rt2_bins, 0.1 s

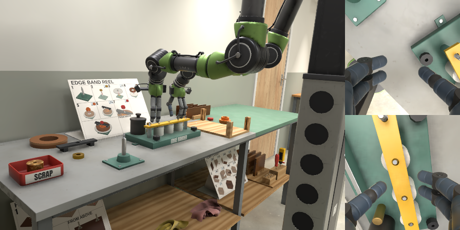R 553 -41 119, 0 1 -100, -99 12 0, 42, tips 0 -31 146, 12 29 147, -12 29 147. L 470 190 148, 0 0 -100, 77 -64 0, 43, tips 0 31 145, 12 -29 146, -12 -29 146. Base. Camera -315 981 380, 64 -74 -19, -75 -66 5

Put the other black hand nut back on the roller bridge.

0 123 118 128 128 128 89 168 128 128 128 128 128 128 128 128 128 130 123 127 128 128 112 166 128 128 128 128 128 128 128 128 128 128 128 128
